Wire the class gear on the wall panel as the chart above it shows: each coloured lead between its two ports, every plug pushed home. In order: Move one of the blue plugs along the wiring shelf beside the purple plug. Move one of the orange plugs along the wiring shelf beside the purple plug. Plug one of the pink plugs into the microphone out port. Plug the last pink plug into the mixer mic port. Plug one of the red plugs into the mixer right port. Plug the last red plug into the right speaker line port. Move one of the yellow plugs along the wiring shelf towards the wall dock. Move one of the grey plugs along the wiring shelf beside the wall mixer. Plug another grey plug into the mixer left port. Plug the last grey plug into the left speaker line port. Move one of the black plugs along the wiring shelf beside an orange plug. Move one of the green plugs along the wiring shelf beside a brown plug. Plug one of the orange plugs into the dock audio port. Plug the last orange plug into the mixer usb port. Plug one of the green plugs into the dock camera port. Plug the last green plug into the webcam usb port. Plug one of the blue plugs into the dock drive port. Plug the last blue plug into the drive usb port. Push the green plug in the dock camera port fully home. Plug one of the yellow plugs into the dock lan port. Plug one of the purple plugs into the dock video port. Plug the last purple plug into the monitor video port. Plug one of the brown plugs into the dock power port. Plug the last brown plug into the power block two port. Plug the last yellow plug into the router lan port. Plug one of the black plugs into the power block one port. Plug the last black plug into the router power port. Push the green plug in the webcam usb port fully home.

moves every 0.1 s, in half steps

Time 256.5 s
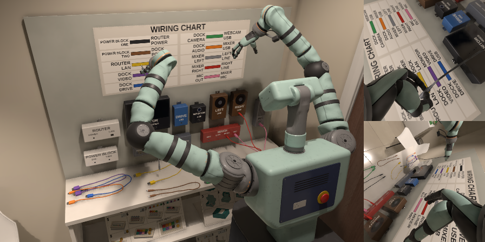C529 R574580553512585552402518492081t513490603i518589604m503590605e638586512 L461591522417541537459500409000t515470590i516453591m505462552e470611425

hold
hold
hold
hold
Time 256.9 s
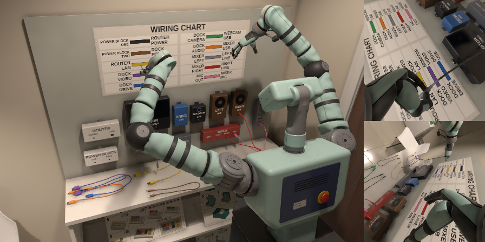C529 R573580553512585552402519492081t513490603i518589604m503590605e640586512 L460591521417541537459500409000t515470590i516453591m505462552e471611426

hold
hold
hold
hold
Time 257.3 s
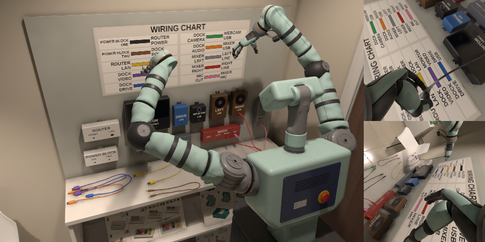C529 R574580553512585552402518492081t513490603i518589604m503590605e640586512 L461591522417541537459500409000t515470590i516453591m505462552e471611426

hold
hold
hold
hold
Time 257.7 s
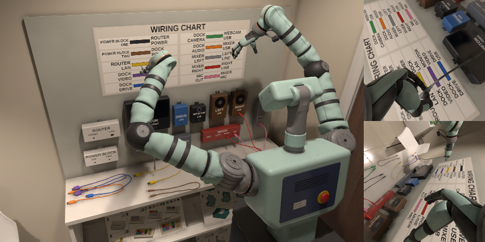C529 R574580553512585552402519492081t513490603i518589604m503590605e639586512 L461591522417541537459500409000t515470590i516453591m505462552e471611426

hold
hold
hold
hold
